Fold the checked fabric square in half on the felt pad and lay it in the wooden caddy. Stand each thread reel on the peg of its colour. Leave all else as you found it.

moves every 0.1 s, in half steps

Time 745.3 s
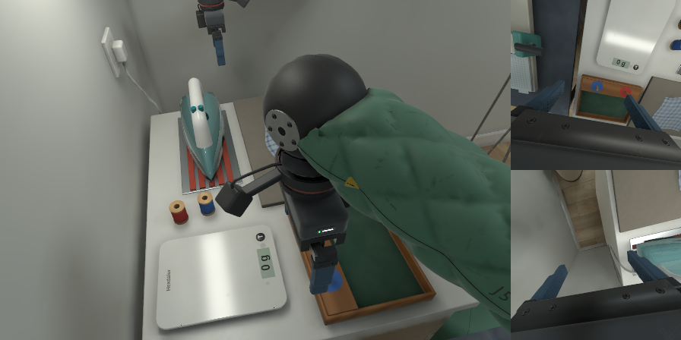C545 R468613478500600500517500401110e575560547 L508599308500600500483500599110e602566226

R504496499 L504498499
B498504500
R502496499 B494515500
B489529499
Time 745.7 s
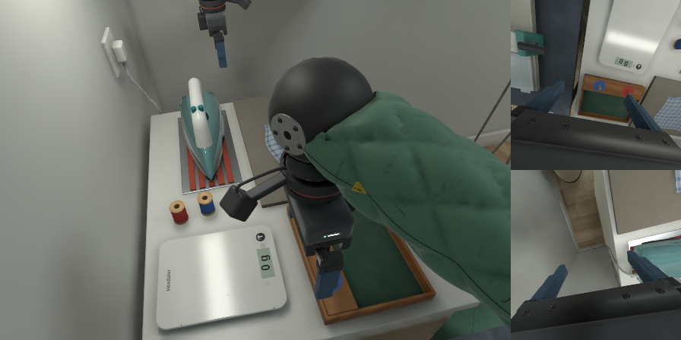C545 R469614475501600499517499401110e576560544 L510599305501600499483501599110e604566223

B484541498
L507496489 B481549498
B480553499
B480552499
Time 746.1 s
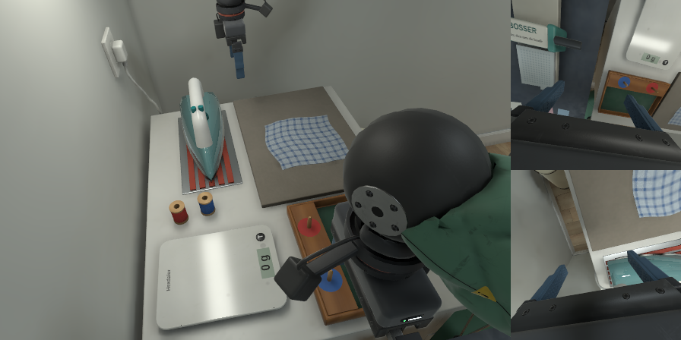C545 R483611454500600500517500401110e588560526 L523599284500600500483500599110e615566204

B482545499
B486535500
L498498507 B491522501
hold
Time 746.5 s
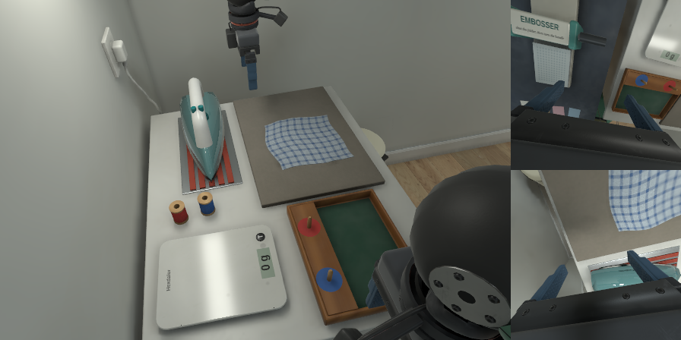C545 R489612444500600500516500401110e596561513 L529599274500600500484500599110e621566192

hold
hold
hold
hold
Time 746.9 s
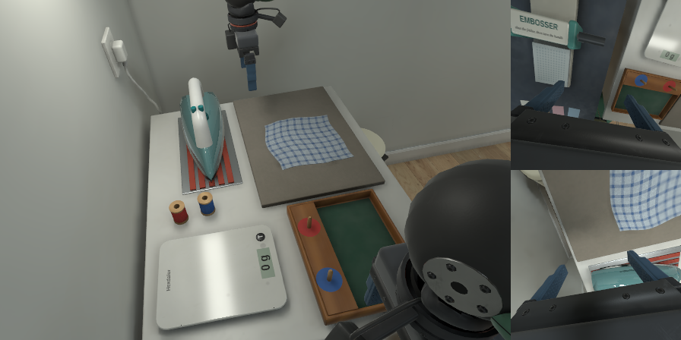C545 R489613444500600500517500401110e596560512 L529599274500600500484500599110e622566191

R506492492501514502487 L504500505500504500500
R506496492501532502475 L499504523500510500492
R504500494500554500500 L491508551500520500500
R505502496500572500481 L487510569500528500486
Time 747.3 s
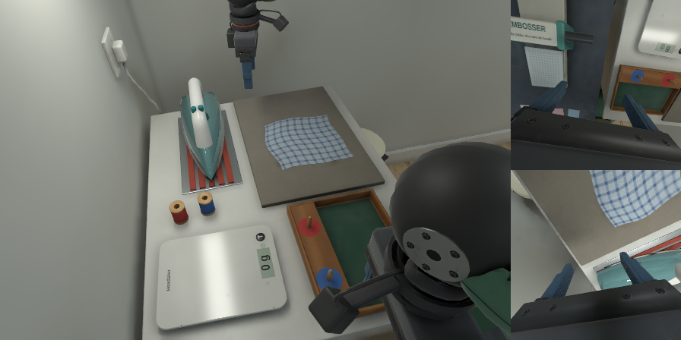C545 R490613443500600500487500401075e597562512 L528601282501600500494500600096e618567195

R506502492500586500500 L486514580500532500500
R510502486500598500488e494536477 L488516586501536502493
R513500481500602500500e496540474 L487514588501536502500
R515500482501604502487e498538475 L486514587501536502493
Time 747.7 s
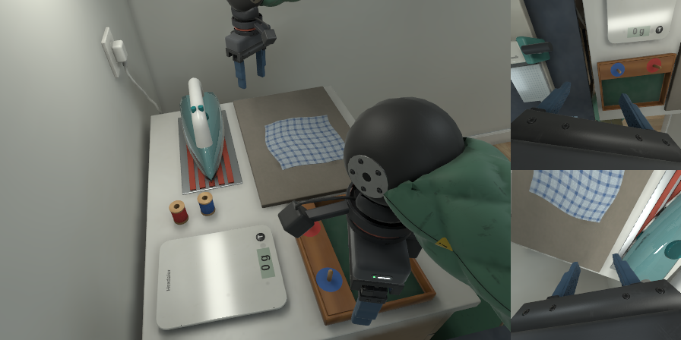C545 R491614441500600500431500427060e598567510 L525604298500600499517500599089e608570205

R515502480501606502500e498538473 L487516588502536499500
R516506478500602500488e496542470 L488516586500534500494
R517508475500604500500e496544468 L485516591500536500500
R517512474500604500500e498546467 L485514589501536502493
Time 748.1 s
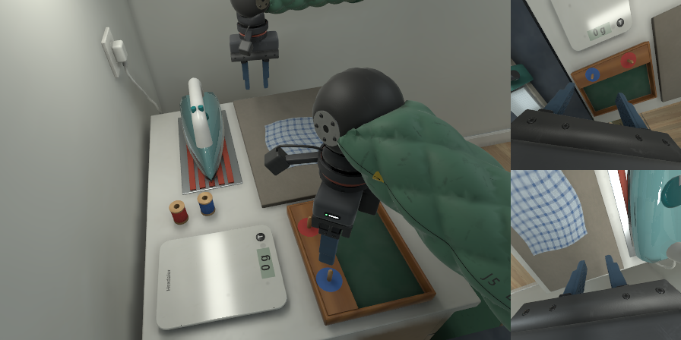C545 R494616436500600500400500507035e599575506 L521609320501600500546500589069e597572218

R517512474500604500500e501550464 L485516589501536502500
R518512471501602502500e502552460 L486514587501536502494
R520516470501604502500e505556456 L487514590502536499500
R516518472500602500500e503556453 L488516586502536499493
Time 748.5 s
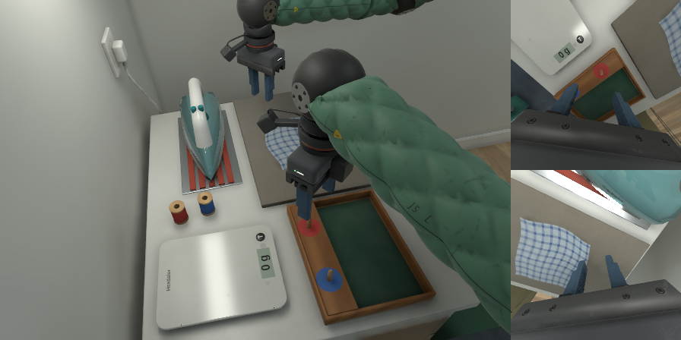C545 R497620431499600500426499567035e602585500 L517612337500600500565500576063e588572233

R513520475500604500500e502558449 L487516588501536502500
R513520477500604500500e506560448 L485514589501536502493
R511518482500602500500e507560445 L484514587501534502500
R509516482501604502500e507560439 L485514589501536502494
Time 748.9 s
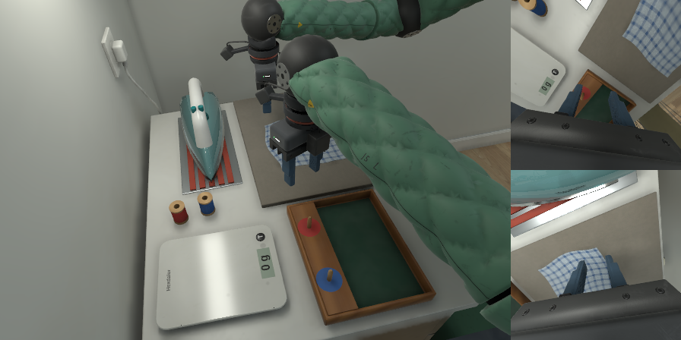C545 R499625426500600500504500600035e605598491 L513617359500600500585500553043e579571249

R508516485503602501500e509556436 L488516586500536500500
R508514485500602500500e507556432 L488516586500536500493
R506512487500602500500e507554430 L487520582501534502500
R505510490502602499500e506548433 L487526578503532501500
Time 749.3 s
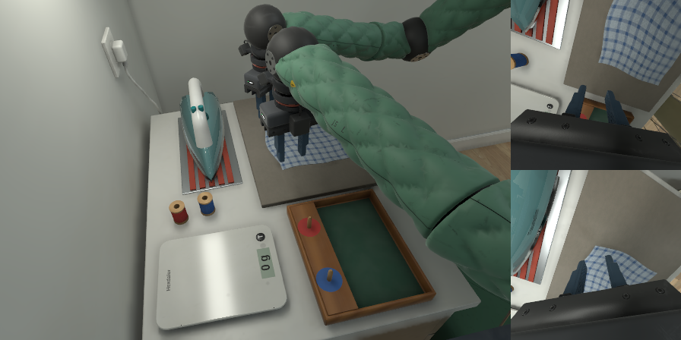C545 R500629424500600500572500569035e609610478 L510622377500600500596500529036e574569266

R504508492502590499500e498518467 L489534569503524501500
R503504495501576502500e490488508 L491538557501514502500
R501502497501556502500e487478523 L496532539
R503500497500538500500e485480518 L499522523
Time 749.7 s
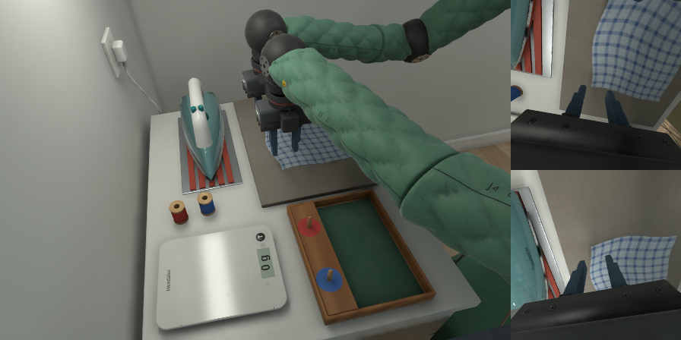C545 R500631423500600500597500525035e609611477 L508630389500600500598500520036e572570278

R503498497500518500500 L501510508
R502496499500506500500
R503496497
hold
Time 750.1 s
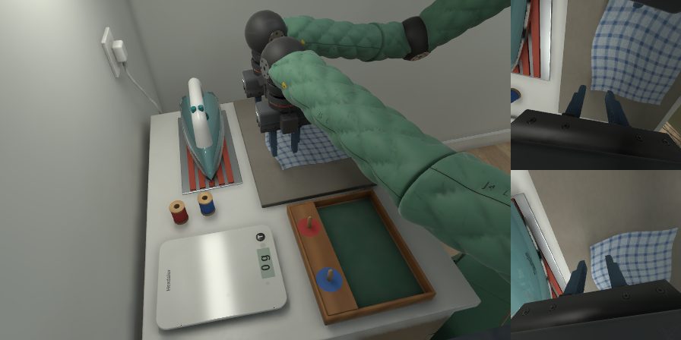C545 R501630423500600500598500520035e609610479 L508631389500600500598500520036e572571280

hold
hold
R504496499 L503496497
R503494497 L504494494
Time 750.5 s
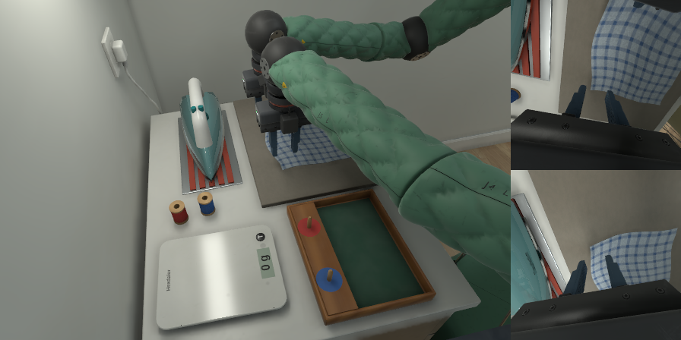C545 R501630423500600500598500520035e609610479 L508630389500600500598500520036e572571280

R503492497
R503494497
hold
hold
R502500499 L502500499
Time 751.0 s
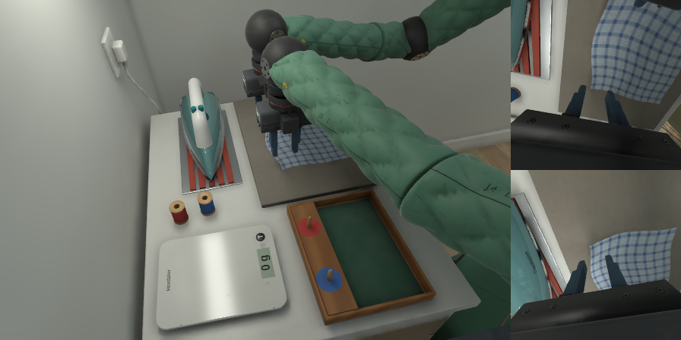C545 R501630423500600500598500520035e609610479 L508630389500600500598500520036e572571279

R500510500 L500510500
R497522499 L498524501
R496538499 L496536501
R496542499 L498540501
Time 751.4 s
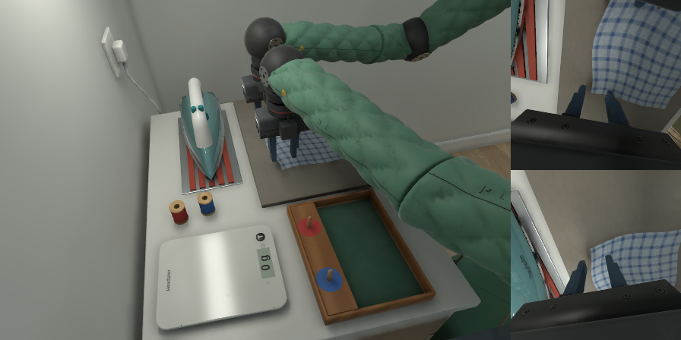C545 R500634423500600500598500520035e610610478 L507634389500600500598500520036e573573281

R500536500 L500534500
R502522499 L502524499
R504510499 L503510501
L502508499
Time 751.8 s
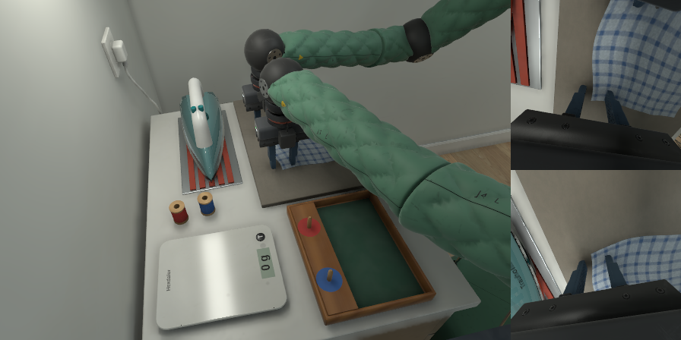C545 R500640423500600500598500520035e610611478 L507640389500600500598500520035e574575282

R502506499 L502506499
R504504499500500500493 L504504499500500500492
L506504500
R508502499501500502486 L508502499501500502485
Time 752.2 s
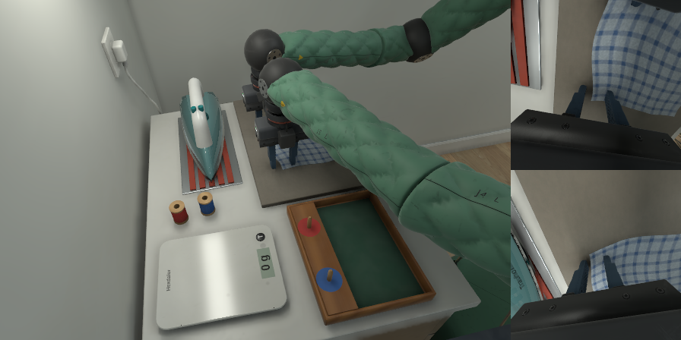C545 R500640423500600501598499520028e610611478 L507640389500600500598500520035e574575282

R508502499 L509502501
R508500499498500501491 L511502501500500500479
R509500501 L511502501
R508500499501500502497 L506500498501500502493
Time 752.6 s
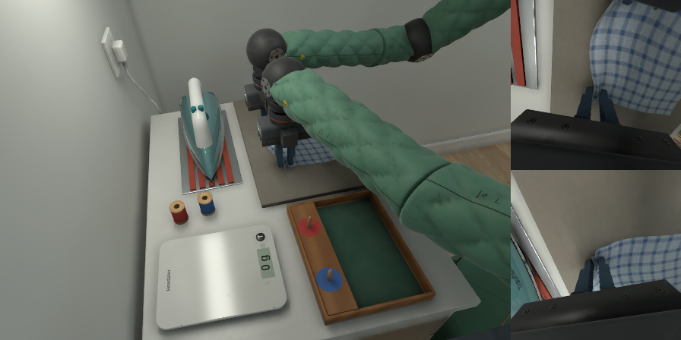C545 R501640423500600500598500520012e611611479 L508640390500600500598500520014e574575282

R508502499 L508500499
R508502499500500500495 L508502499501500502495
R511502501 L510502499
R511500501
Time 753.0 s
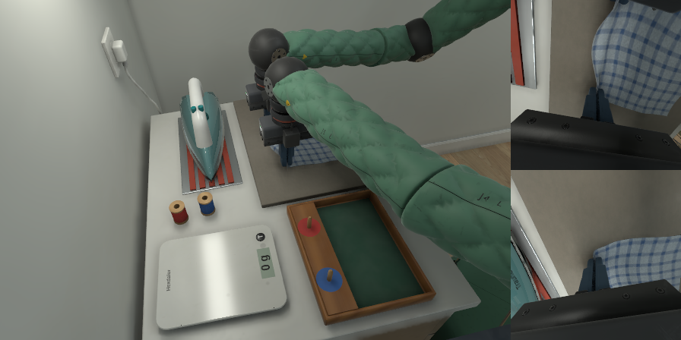C545 R502640423500600500598500520002e612611479 L509640390499600501598500520002e575576281

R508502499
L506502498
hold
hold
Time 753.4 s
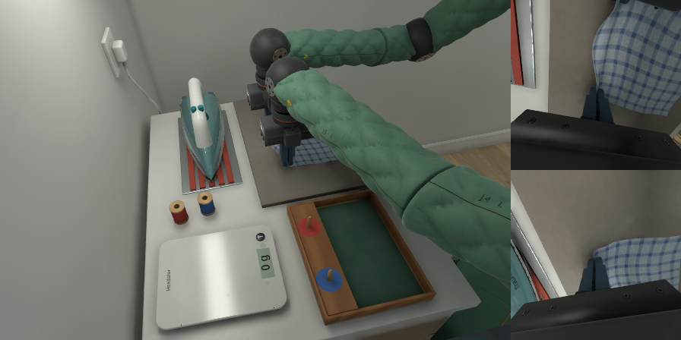C545 R502640423499600500598501520002e613611480 L510640390499600500598501519002e575576281

R506492500499500515500e511484532 L508492499496500514500
R511478501495500531500e533478557 L513478500493500530500
R522456503492500539500e553486559 L524456503493500538500
R534442502490500539500e564496549 L537440503494498540500
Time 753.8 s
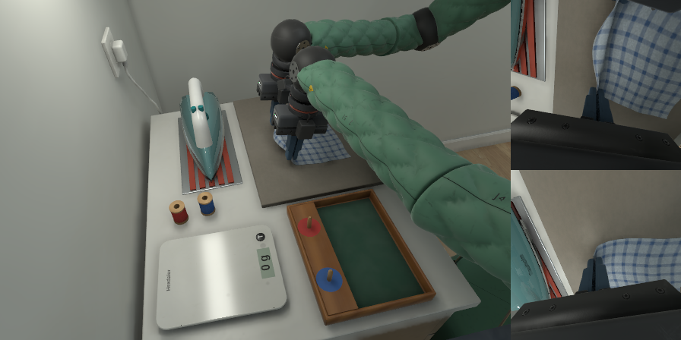C545 R505634424478598496596522519002e620608490 L513635391478598496596522519002e574574277

R550446505492500539500e581500547 L555446507492500539500
R564460509493500536500 L568460509491500537500
R571484511495500525500 L576484513495500523500
R569504511497500511500 L576504513499500509500
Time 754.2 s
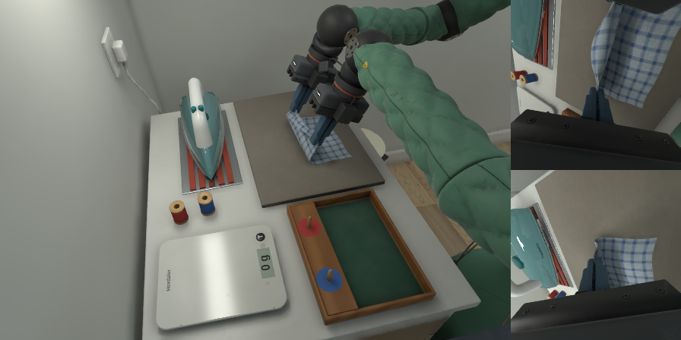C545 R517628426459591492589542518002e640607500 L525628393458591492589542518002e574573273

R564520511 L569520513499500503500
R559526508 L563528511
R552530506 L557532509
R539526504 L544526507e509518510
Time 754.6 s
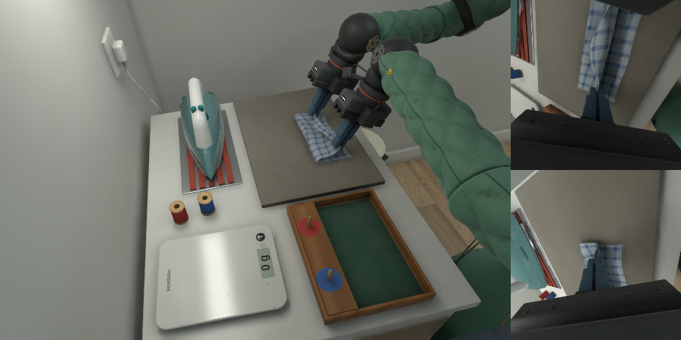C545 R529633428457590492588544518002e653607505 L539634395457590492588543518002e577579275

R530522503 L535522503
R521516501500500500518 L523516501501500502518
R513508500 L513508500
hold
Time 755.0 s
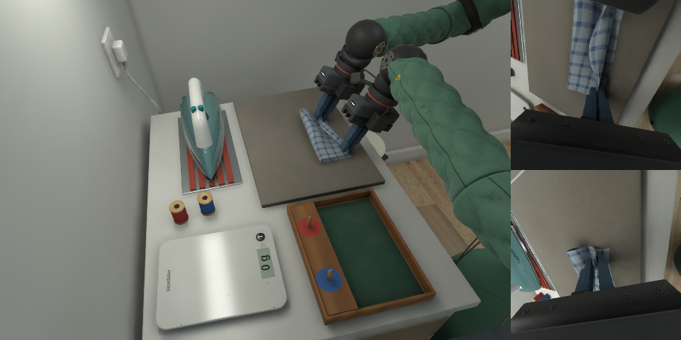C545 R534638429457590492588543518020e658607506 L544638396457590492588544518012e578581275

R502498499
hold
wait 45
R504496499 L504496499
R513492500 L515492501
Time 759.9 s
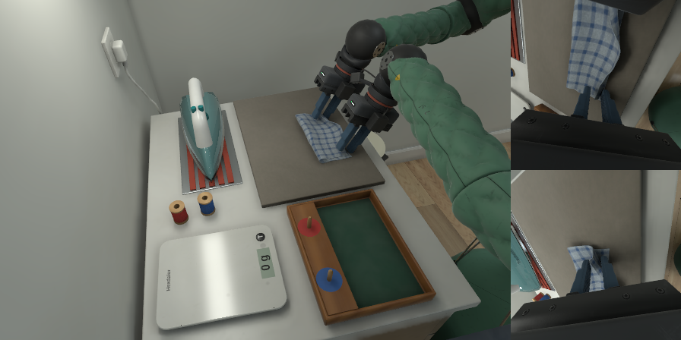C545 R534638429457590492588543518020e658607506 L544638396457590492588544518020e578581275

R522484503502500499505 L522484503501500497505
R520468502503500489500 L518466503503500484500
R506456498504500473509 L503454497505500471509
R479464492508500466500 L470466493506500467500
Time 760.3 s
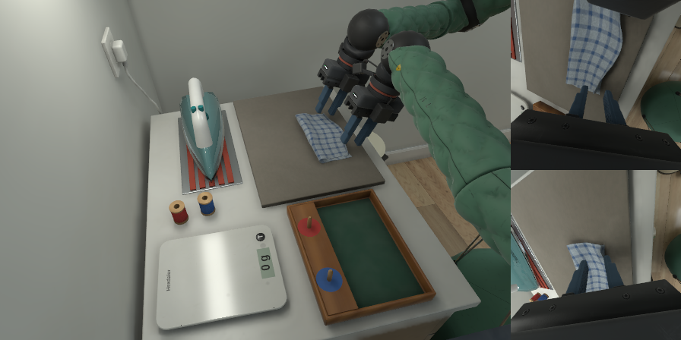C545 R537633429463593493591538518029e654604507 L547633397464593493591537518029e578581275

R455482490509500463504 L442486489507500464504
R441494486507500462500 L429496489507500464500
R441498486506500467500e385500449 L431500489507500468500
R456496487505500475500e405482472 L449498491505500475500
